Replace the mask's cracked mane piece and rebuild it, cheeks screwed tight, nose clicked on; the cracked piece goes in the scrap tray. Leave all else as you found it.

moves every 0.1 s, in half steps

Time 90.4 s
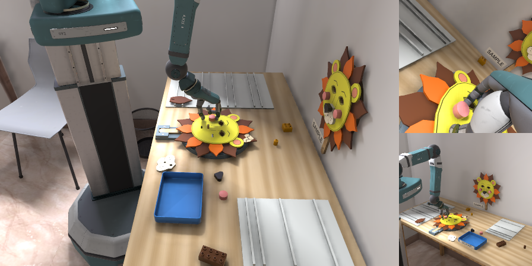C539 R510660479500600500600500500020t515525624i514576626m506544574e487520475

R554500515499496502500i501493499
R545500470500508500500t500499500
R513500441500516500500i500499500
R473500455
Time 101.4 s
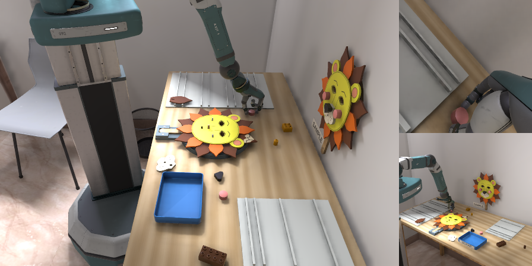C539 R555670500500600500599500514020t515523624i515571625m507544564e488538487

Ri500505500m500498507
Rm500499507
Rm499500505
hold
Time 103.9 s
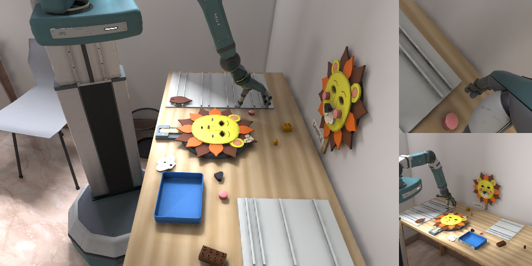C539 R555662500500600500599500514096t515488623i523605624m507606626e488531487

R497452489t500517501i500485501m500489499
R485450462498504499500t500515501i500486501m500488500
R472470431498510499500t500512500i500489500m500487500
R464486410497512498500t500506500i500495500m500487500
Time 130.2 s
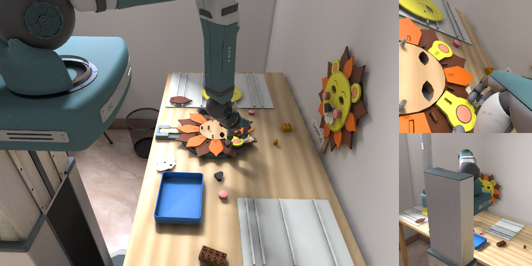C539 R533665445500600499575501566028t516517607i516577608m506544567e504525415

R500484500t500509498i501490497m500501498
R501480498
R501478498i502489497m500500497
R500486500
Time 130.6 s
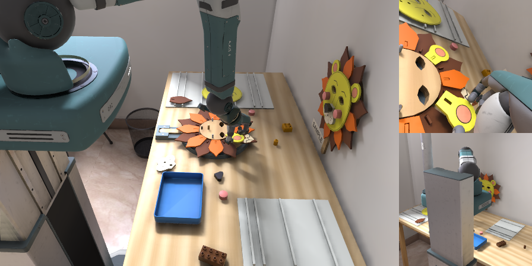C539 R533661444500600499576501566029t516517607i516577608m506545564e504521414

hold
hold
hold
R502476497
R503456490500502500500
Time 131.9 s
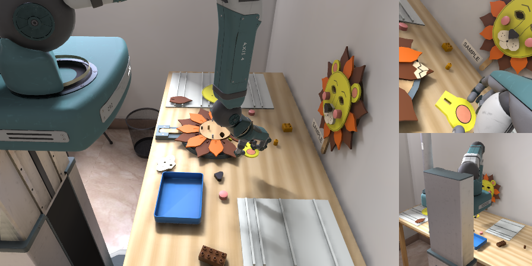C539 R541654415497600509594500533028t516517607i517577608m506545563e515514396

R507554435503522502500
R505568459502514501500
R502568480
R502558492
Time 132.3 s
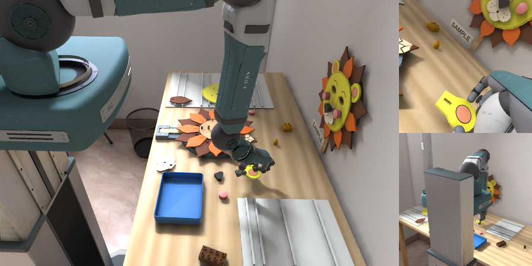C539 R542666406497599512597500522028t516517607i517577608m506545563e519526391

R502542497
R501528498
R498514499
hold
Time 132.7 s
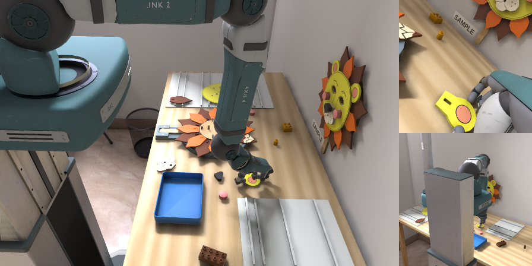C539 R542673406497599511597500522028t516517607i517577608m506545563e519533391

R500500500
hold
Rt501508498i501492497
R500498500t500503499i500497499
Rt500499500i500501500
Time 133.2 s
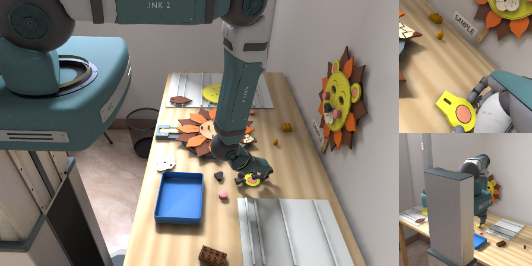C539 R542673406497599511597500522029t516517607i516577608m506545563e519533391

R500496500t499496502i499503502
R500492500t499494504i500506505
R500486500t499495505i499506506m500499505
R500482500i500503504m500498507
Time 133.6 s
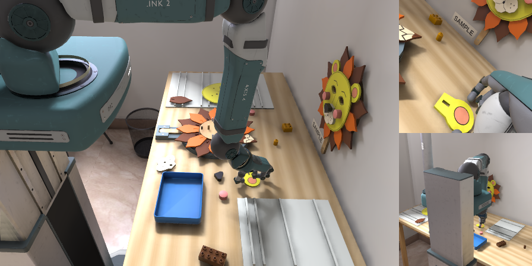C539 R542671406497599511597500522036t515512611i516583613m506544564e519531391

R500472500t500499502m500498507
R500466500m500500506
R500474500i499500500m500501504
Rm500501503
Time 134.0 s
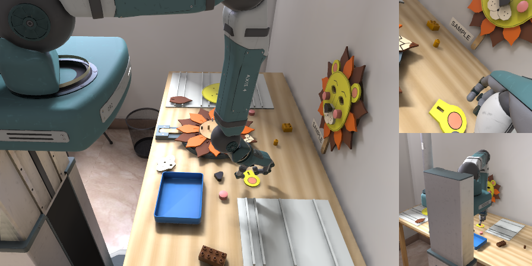C539 R542666406497599511597500522037t515511613i516583614m506543572e519526391

hold
R500500500
R500496500
R500474500
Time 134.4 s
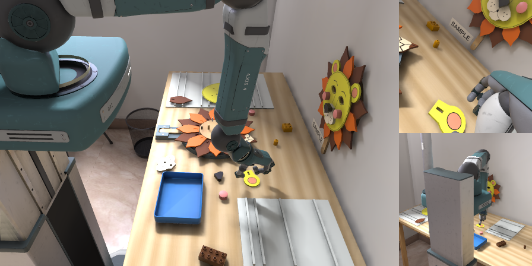C539 R542665406497599511597500522037t515511613i515583614m506543574e519525391

R501450503500498500500
R503440518497490498500
R506446533492480493500
R509466549489472491500
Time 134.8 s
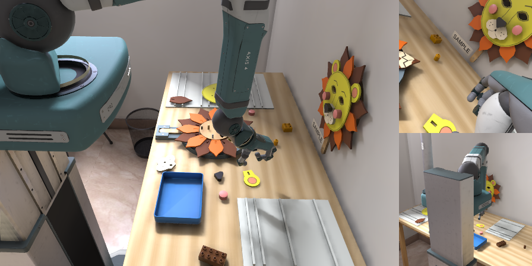C539 R543653410500600508595498532037t515511613i515583614m506543574e517515392

R508486555489468491500
R507498560487468490500
R507500561487468490500
R504500562488466489500
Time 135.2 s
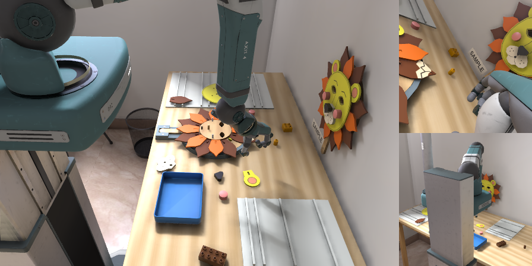C539 R545653422506600499585496553037t515511613i515583614m506543574e513513399

R501500563488466489500
R499500562488468489500
R498500564488468489500
R496500564489468487500
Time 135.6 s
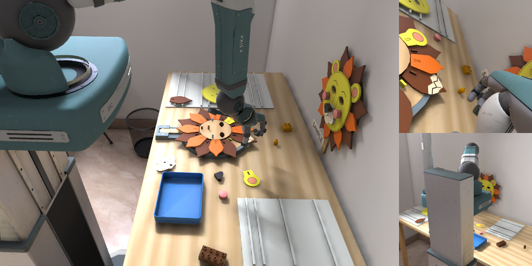C539 R546653434515599492569495572037t515511613i515583614m506543574e509515406

R493500565489468487500
R493500565489468487500
R493500565489468487500
R488500565489468487500
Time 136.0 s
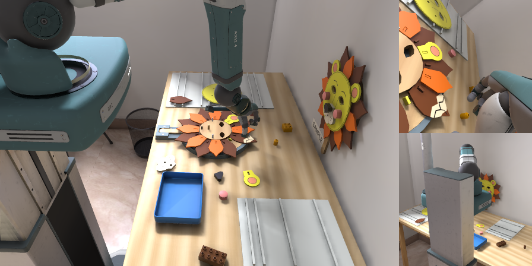C539 R545653447527596489550496586037t515511613i515583614m506543574e505517413

R486500566489468487500
R484502565490468485500
R485504563490470485500
R486516552493476489500
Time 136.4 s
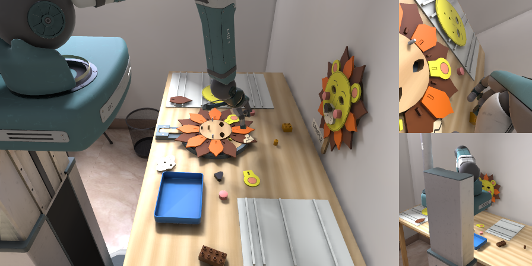C539 R543653460539592489529499596037t515511613i515583614m506543574e500519419

R489532535495482493500
R492542518
R496540507
R497526501501500498500
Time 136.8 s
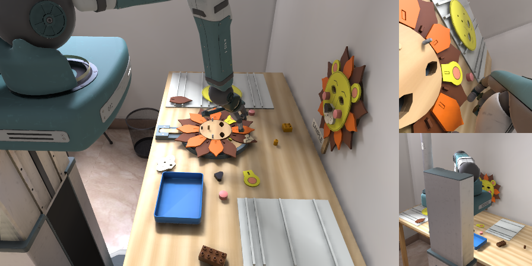C539 R542661464542590490524500597037t515511613i515583614m506543574e498527421

hold
hold
R500498500500500500500
R500500500
R499508502
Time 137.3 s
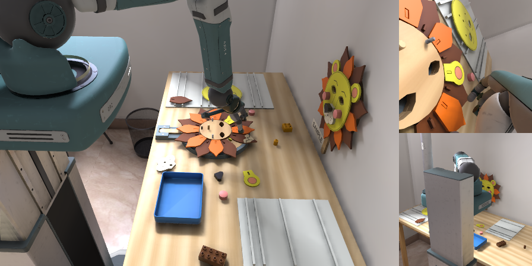C539 R541662464542590490524499597037t515511613i515583614m506543574e498529421

R499516502
R499518502
R498516499
R498512499
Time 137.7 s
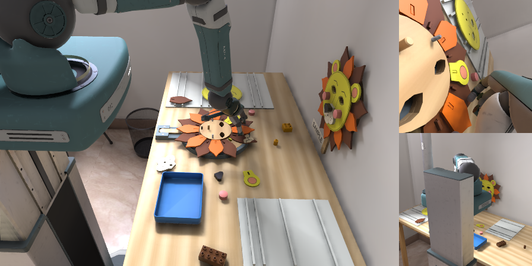C539 R541665464542590490524499597037t515511613i515583614m506543574e498532421

R500510500
hold
hold
R501508498t502504496i501495493
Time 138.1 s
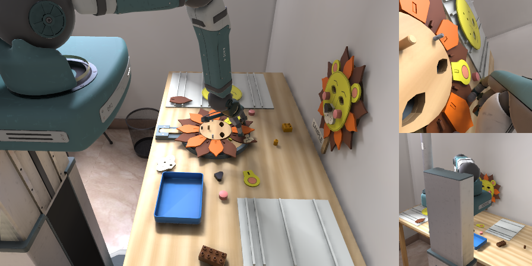C539 R541666464542590491524499597037t514511613i515583614m506543574e498533421

R504510498t502505494
R503510499i501495495
R502508501t502503497i501496499
Rt502505499i501495500
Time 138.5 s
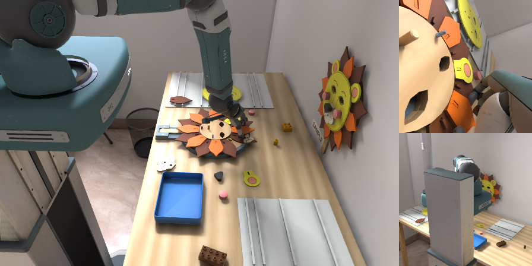C539 R542667464542590490524499597029t515516607i516577607m506543574e498534421

Rt501501500i500499500
Rt500504500i500497499m500500499
R501502498m500500497
R501500498
R500498500m500500497
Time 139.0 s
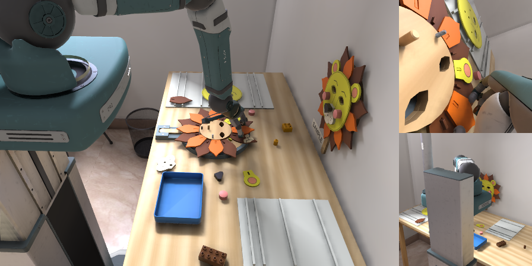C539 R542667464542590490524499597028t515517607i516577607m506544571e498534421

R500496500
R500494500
R500492500t501505498i500495499m500500499
R500492500i501495499m500500498
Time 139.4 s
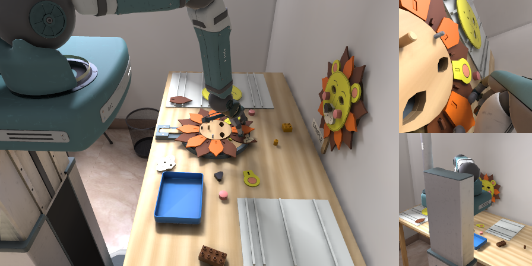C539 R542666464542590490524499597027t515517607i516576607m506544570e498533421

R500490500t501506498i501494499
R501488498i501493498m500500498
R501486498t501506499i501492498m500501498
R502484501t501506499i501495499m500501498
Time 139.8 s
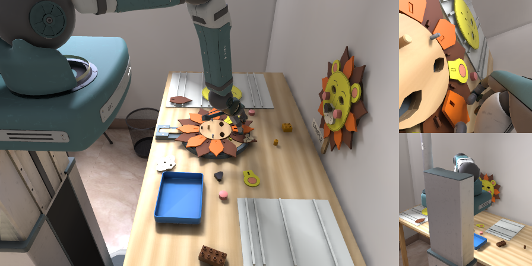C539 R542664464542590490524499597020t516522606i517571606m506544568e498531421

R500480500t501505499i501496499m500501498
R498482499t500499501i500497502m500499508
Rt500500501i500497502
Rt500501501i500497502
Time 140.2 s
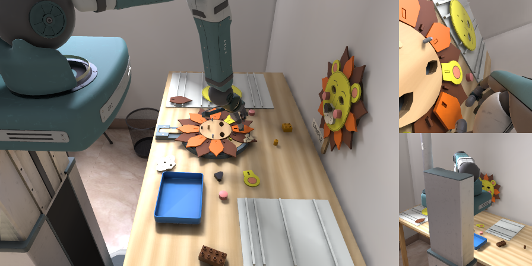C539 R542661464542590490524499597014t517525606i518566607m506543572e498528421

R501500498t500504500i500496500
R500500500t501504500i501495500
Rt501504500i501495500
Rt500502500i500498500
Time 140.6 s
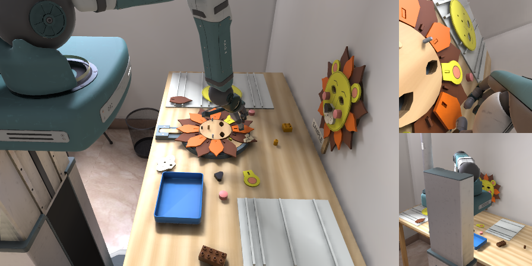C539 R542661464542590490524499597007t518529606i518561608m506543574e498528421

Rt499488501i498517500
Rt498481507i497523506
hold
Rt498490504
